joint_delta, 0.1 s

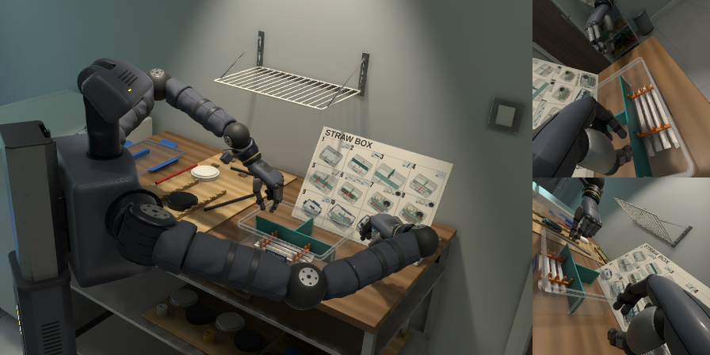R joints 70 37 -51 47 125 -82 -78, 657 -228 916, 9 49 -87, 14 85 50, 26, tips 15 26 124, 24 67 125, 6 67 125, -10 40 66, -22 39 59. L joints 114 39 -116 112 88 -38 24, 510 51 911, 3 -2 -100, -61 79 -3, 3, tips 15 -34 124, 16 -61 124, 6 -43 74, -10 -40 66, -21 -39 59. Torso joints 579. Base. Camera -247 -1222 1705, 46 78 -43, 87 -48 6

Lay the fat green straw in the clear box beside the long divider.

R500501500501500500500501t500500500i501501500m500500500r500500500l500500500 L517567483513473482529497t501491497i501508497m500500497r500500498l501500498 B500500500
